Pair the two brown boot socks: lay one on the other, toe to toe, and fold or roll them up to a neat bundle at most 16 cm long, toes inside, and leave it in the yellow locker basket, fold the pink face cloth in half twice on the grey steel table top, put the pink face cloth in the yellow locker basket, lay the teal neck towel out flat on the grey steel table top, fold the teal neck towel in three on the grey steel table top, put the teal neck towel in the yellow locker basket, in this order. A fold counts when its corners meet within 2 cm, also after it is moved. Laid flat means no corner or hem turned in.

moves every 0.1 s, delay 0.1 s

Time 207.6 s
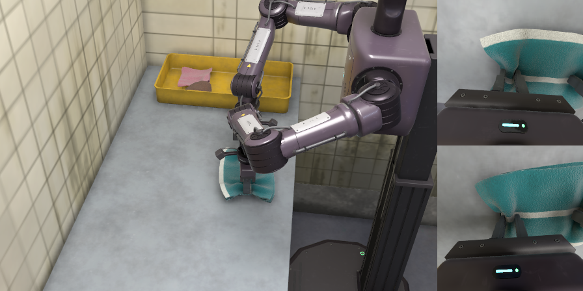C539 R523810615501600500498500400016e547701673 L522810576499600500502500600017e529713509

R502503501500500500492 L501503500500500500492
R502503502500500499493 L501503500500500499492
R502504502500500499493 L501503499499500499493
R501504502500500500494 L501503499499500500493
R502504502500500500494 L501504499499500500493
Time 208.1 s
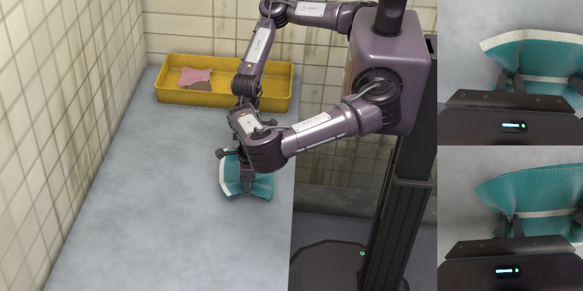C539 R523810615500600500498500400012e547701673 L522810577500600500502500600013e529713510

hold
hold
R502499502 L501499498
R502493502 L501493498
R501483502 L501483498
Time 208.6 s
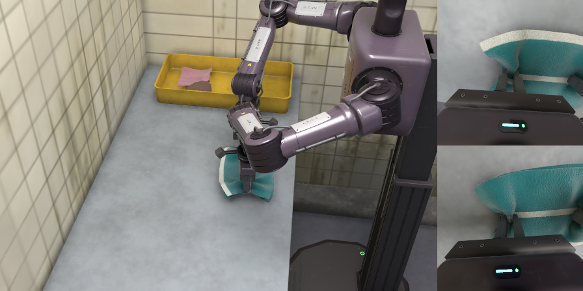C539 R523809615500600499498499400012e547700673 L522809577500600500502500600012e529712510

R501472502501501500500 L501472498500501500500
R500463503501502500500 L498463498500502500500e497479497
R498458502501504500500 L494459498499504499500e494465502
R494459502501508500500 L484459499499508499500e493455507
R490462502501512499500e501489500 L475462499499511500500e496455509
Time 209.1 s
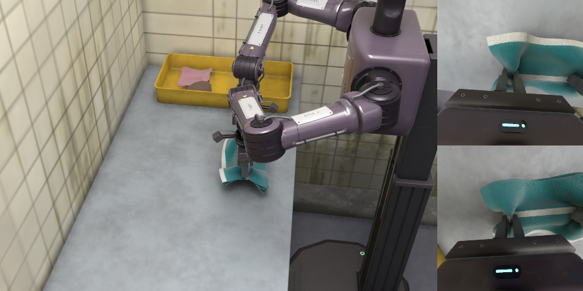C539 R521792615500600499494499400011e548692677 L519792577500600501507499600012e527702508

R486467501501515499500e499476492 L466467500499515500500e497462513
R484473500501518500500e498471488 L460473501499518500500e498467517
R482480498501521500500e497478486 L456480502499520500500e498473522
R481487497501522500500e495488485 L454486503499521501500e497482526
R479492496501523500500e493497484 L452492504499522501500e497490530
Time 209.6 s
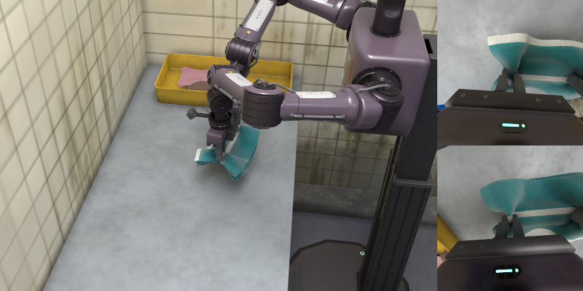C539 R512778614500600499463499407011e548681674 L498778579501600500537499593012e526683515

R479497495501523500500 L452497505500523501500
R480499494501522500500 L455498507500522501500
R482499494501520500500 L459499506499519501500
R486499496501516500500 L468498505499515501500
R491499498501512500500 L478498503500511501500
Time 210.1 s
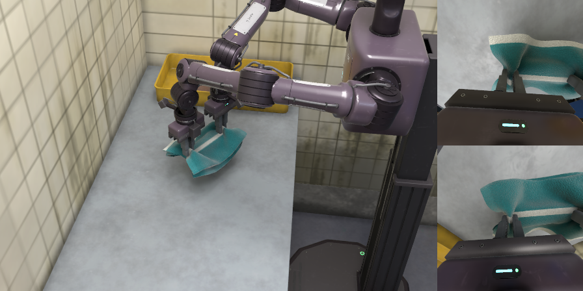C539 R500777611500600500431500428011e545682666 L474777583502600500569499572012e524681532

R497499499500507500500 L488498500500507502500
L496498498
R503499501501501499500
hold
hold
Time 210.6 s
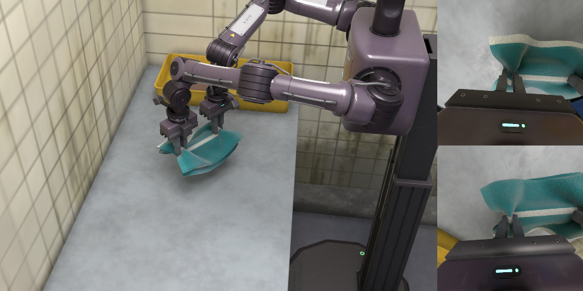C539 R498777610500600499426499433011e544683664 L470777585501600501575499566012e525683538

hold
hold
B500500499
B501499492
B503499482
B505498471
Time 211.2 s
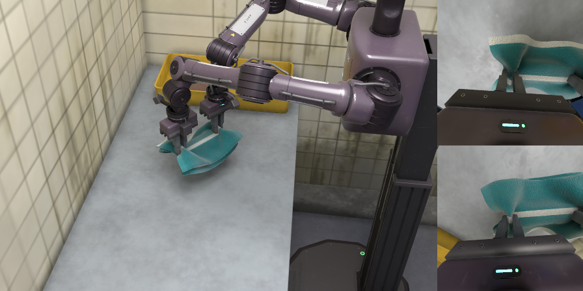C539 R498777611500600500425500434011e544683664 L469777587501600501576499565012e524683539

B507497462
B509496453
B510495444
B511495437
B511495432
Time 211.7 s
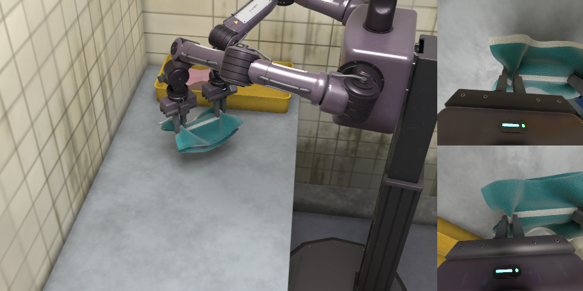C539 R501777636500600499414500448011e554683678 L468777617501600501586499551012e515683558

B512494428
B513493425
B514493423
B513494422
B513494423
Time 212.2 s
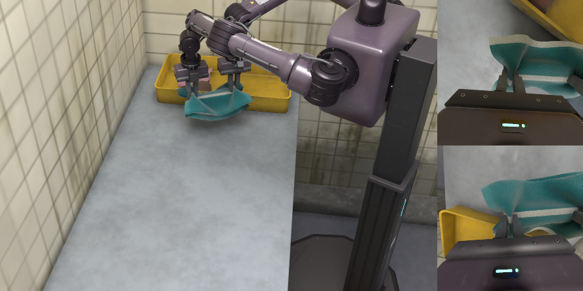C539 R515777674500600499403499475011e578683699 L478777665501600500597499524012e506683594

L500498497 B512494426
B512494431
B511495436
B510495442
B509496450
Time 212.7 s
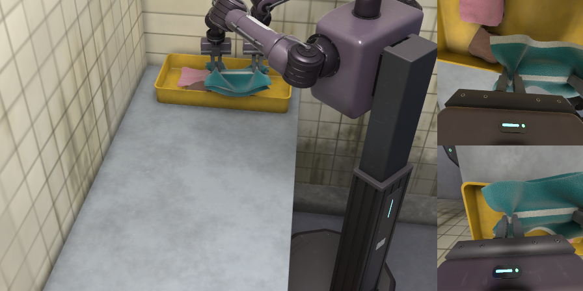C539 R538777705499600499400499502011e605683712 L500777706501600500600499497012e508682631

B507497459
B505498468
B504498479
B502499489
hold
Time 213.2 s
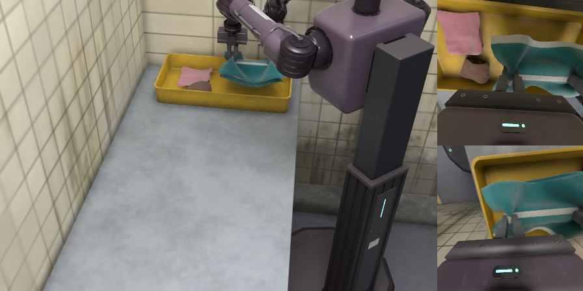C539 R551777717499600500401499515011e621683715 L514777723501600500599499485012e513682650

hold
hold
hold
hold
hold
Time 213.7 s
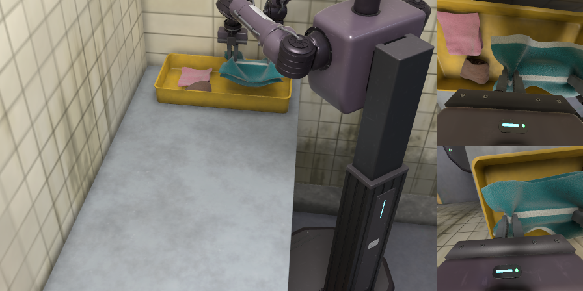C539 R551777716499600500401499515011e622683715 L514777722501600500599499485012e513683650

R501499499500500500500 L501499498500500500500
hold
hold
hold
R501504499 L499504498
R501510498 L499510498
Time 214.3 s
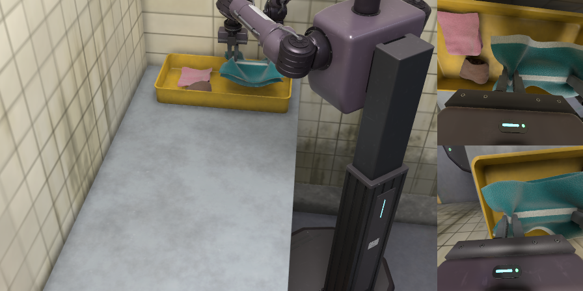C539 R551777716499600500401499514011e622683715 L514777722501600500599499485011e513683651

R500520498 L497520497
R499529498 L496528496
R499535497 L495535496500500501500
R500537497 L495536496
R501535497501501499500 L496533496
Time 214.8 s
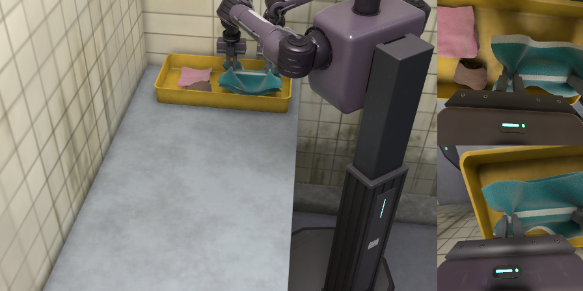C539 R550789716499600499401499514011e619690715 L512790722501600499599499485012e513691652

R502531498 L497529497501501501500
R503526498 L498525498
R503522499 L499521498
R503516499 L499516498
R503512499 L499511498
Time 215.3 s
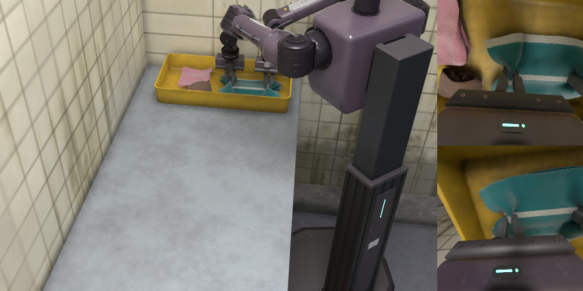C539 R549805715499600500401499514011e615700713 L512806721501600500599499485012e516701653

L499505498
R504505499 L499502497500500501500
hold
L498502498
hold
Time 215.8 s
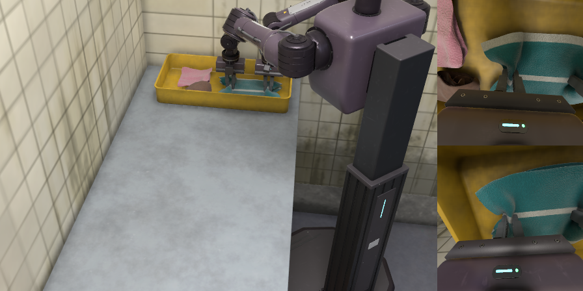C539 R549807715499600501401499514011e614701712 L512808721500600501599500485011e517704654

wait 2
R503504499
R504503499500501499540 L498501498500500501540
R509503498500501499540 L493501498500500501540
R514503497499501499540 L488501499500500501540
R518503497499501498540 L484501499500500501540
